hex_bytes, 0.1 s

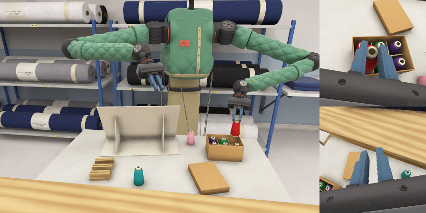R -4 243 852, 37 58 -73, -89 0 -45, 14. L 398 455 1020, -29 59 -76, -93 0 35, 19. Base. Camera 653, 0 36 93, 100 0 0

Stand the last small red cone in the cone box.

800800800800800800DFE7BB80F844800800800FFF800800800
